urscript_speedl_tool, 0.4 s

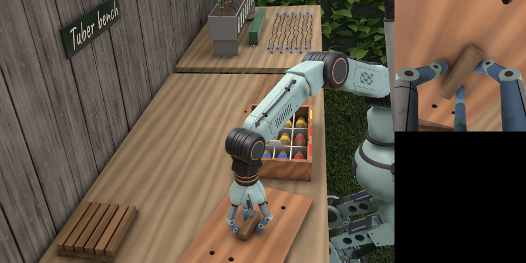R 65 814 882, 0 100 0, -88 0 48, 47, tips 0 -31 146, 27 16 147, -27 16 146. Base. Camera 846, -4 50 86, 100 9 0

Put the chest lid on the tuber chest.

speedl(in_tool([0.000, 0.000, 0.000, 0.00, 0.00, 0.00]), a=5)
rq_move(183)
set_thumb([0.000, 0.030, 0.006])
set_index([0.000, 0.000, 0.000])
set_middle([0.000, 0.000, 0.000])
set_base([0.000, 0.000, 0.000])
